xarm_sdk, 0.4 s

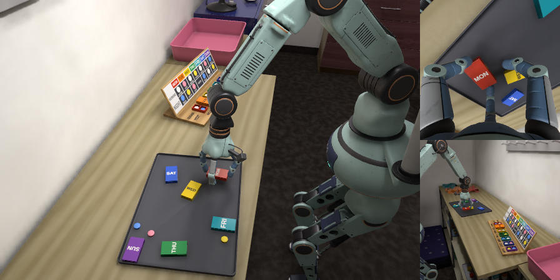R 430 258 47, 1 14 -99, 90 44 7, 65, tips 0 -44 146, 29 17 145, -38 23 146. Base. Camera 305 907 741, 17 -75 -64, -98 -22 0
arm.set_servo_cartesian([430.3, 258.0, 46.8, 175.7, -7.0, 116.7])
arm.set_gripper_position(391)
arm.move_thumb(0.0, -44.2, 146.1)
arm.move_index(29.2, 16.8, 144.6)
arm.move_middle(-37.6, 23.4, 146.1)
base.move(0.0, 0.0, 0.0)

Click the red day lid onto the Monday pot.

arm.set_servo_cartesian([430.3, 258.0, 51.8, 175.7, -7.0, 116.6])
arm.set_gripper_position(323)
arm.move_thumb(0.0, -40.2, 145.1)
arm.move_index(33.6, 19.7, 144.9)
arm.move_middle(-35.7, 18.1, 145.0)
